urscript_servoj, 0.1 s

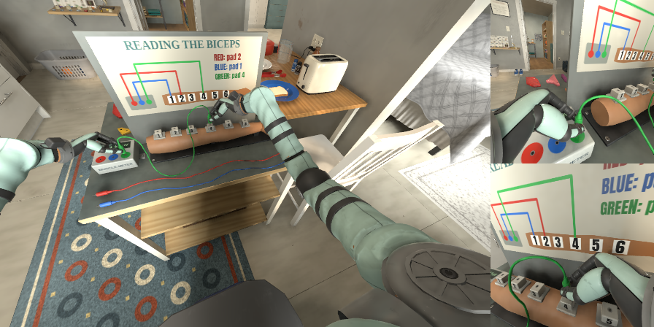R joints 59 26 -5 75 78 -77 56, 696 -120 128, 1 75 -66, 100 -1 0, 1, tips 13 31 104, 13 50 106, 6 38 53. L joints 56 46 -25 70 108 -59 34, 675 189 75, -7 -76 -65, -100 9 0, 1, tips 13 -30 104, 14 -50 106, 5 -38 52. Torso joints 164. Base. Camera 193 -31 491, 57 -28 -77, -35 -93 8
servoj([1.0338, 0.4583, -0.0856, 1.3107, 1.3698, -1.3460, 0.9855]) # right
rq_move(253) # right
set_thumb([0.013, 0.031, 0.104]) # right
set_index([0.013, 0.050, 0.106]) # right
set_middle([0.006, 0.038, 0.053]) # right
servoj([0.9784, 0.8017, -0.4387, 1.2197, 1.8823, -1.0231, 0.5939]) # left
rq_move(253) # left
set_thumb([0.013, -0.030, 0.104]) # left
set_index([0.014, -0.050, 0.106]) # left
set_middle([0.005, -0.038, 0.052]) # left
set_torso([0.164])
set_base([0.000, 0.000, 0.0000])

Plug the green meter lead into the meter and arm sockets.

servoj([1.0340, 0.4581, -0.0866, 1.3089, 1.3691, -1.3469, 0.9850]) # right
rq_move(255) # right
set_thumb([0.015, 0.053, 0.094]) # right
set_index([0.018, 0.026, 0.095]) # right
set_middle([0.005, 0.038, 0.053]) # right
servoj([0.9778, 0.7999, -0.4396, 1.2178, 1.8806, -1.0223, 0.5927]) # left
rq_move(255) # left
set_thumb([0.014, -0.049, 0.096]) # left
set_index([0.017, -0.029, 0.097]) # left
set_base([0.000, 0.000, -0.0001])
